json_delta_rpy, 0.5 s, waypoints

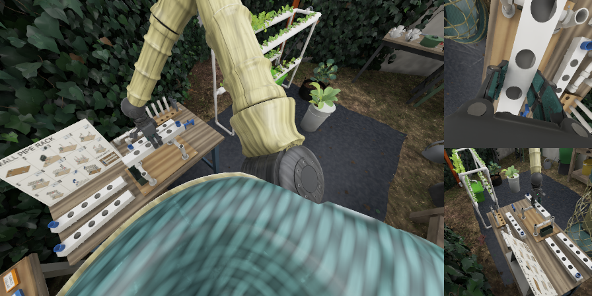R 664 -215 213, 1 0 -100, 99 -12 1, 46. Base. Camera 93 -57 852, 34 -44 -83, -80 -60 0

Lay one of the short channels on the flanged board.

{"arm": {"position": {"x": -21.5, "y": 26.9, "z": -18.3}, "grip": 0.32}, "base": {"forward": 0.1, "left": 0.0, "turn_left": -0.1}}
